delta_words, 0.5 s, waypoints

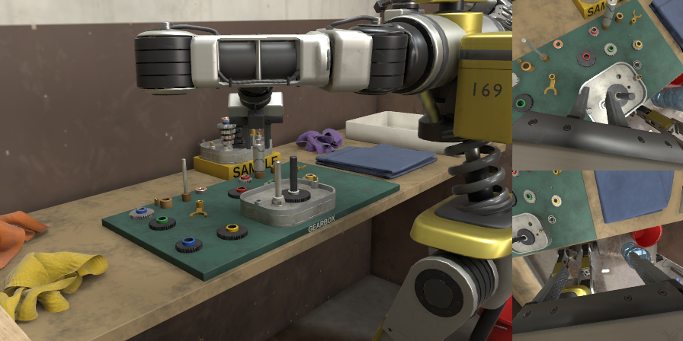R 363 89 1241, 0 100 0, 72 0 70, 110. L -4 243 1046, 1 87 50, 100 0 -2, 30. Base. Camera 1228, -1 28 96, 100 3 0

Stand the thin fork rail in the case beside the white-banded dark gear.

R right 0 L left 116 down 3 away 60 ccw 34 B500500500
